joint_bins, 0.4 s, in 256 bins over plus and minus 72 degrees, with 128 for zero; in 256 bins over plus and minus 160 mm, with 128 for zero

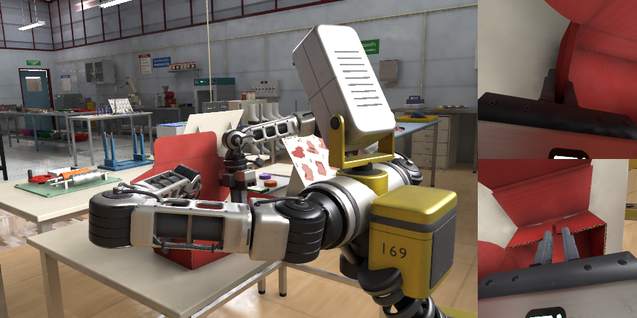R joints 119 19 -113 86 -57 82 -29, 446 -59 78, -9 2 -100, -100 3 9, 17. L joints 100 50 -96 116 -105 79 -114, 475 182 34, 41 -1 -91, -3 -100 -1, 9. Torso joints 239. Base. Camera -321 743 432, 68 -71 -18, -73 -68 -3

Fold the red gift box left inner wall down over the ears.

128 128 128 128 128 128 128 45 129 128 129 128 129 129 128 18 128 128 128 128
